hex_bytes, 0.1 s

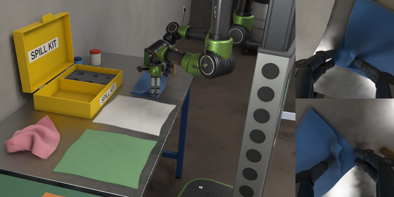R 101 690 1763, 0 100 0, 82 0 57, 37, tips 0 -27 145, 12 27 147, -12 27 146. L 56 691 1537, 0 100 0, -8 0 100, 37, tips 0 27 145, 12 -26 147, -12 -27 146. Base. Camera 713, 2 43 90, 100 -4 0

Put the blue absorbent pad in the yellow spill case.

8018037D0800800800B418008008008008008008008008007FF8037D5800800800B248008167FC8007E68048007E67FE800800800
